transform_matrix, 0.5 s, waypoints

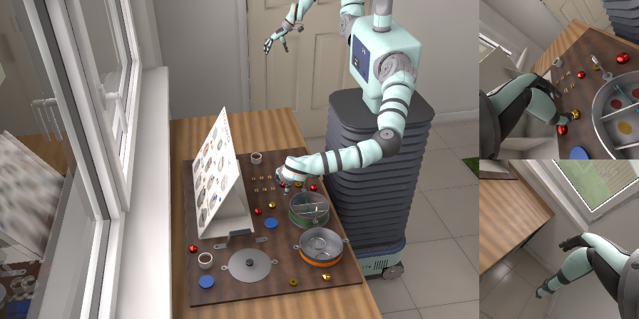R 333 -416 1059, 0 0 -100, 100 0 0, 81, tips 13 -10 103, 18 89 104, 3 90 105. L 477 391 912, 5 -6 -100, -23 97 -7, 24, tips 12 -14 105, 12 -63 105, 5 -36 62. Base. Camera 742 1561 1954, -8 -79 -61, -99 14 -4
right matrix: 0.000 1.000 -0.003 0.333 1.000 0.000 0.002 -0.416 0.002 -0.003 -1.000 1.059; gripper: 0.081; thumb: 0.013 -0.010 0.103; index: 0.018 0.089 0.104; middle: 0.003 0.090 0.105
left matrix: -0.972 -0.227 0.050 0.477 -0.230 0.971 -0.064 0.391 -0.034 -0.074 -0.997 0.912; gripper: 0.024; thumb: 0.012 -0.014 0.105; index: 0.012 -0.063 0.105; middle: 0.005 -0.036 0.062
base: 0.000 0.000 0.000

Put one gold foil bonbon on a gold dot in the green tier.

right matrix: -0.001 1.000 -0.003 0.333 1.000 0.001 0.003 -0.416 0.003 -0.003 -1.000 1.059
left matrix: -0.925 -0.373 0.070 0.509 -0.375 0.926 -0.028 0.378 -0.055 -0.052 -0.997 0.860; gripper: 0.021; thumb: 0.013 -0.016 0.105; index: 0.013 -0.062 0.105; middle: 0.005 -0.037 0.062
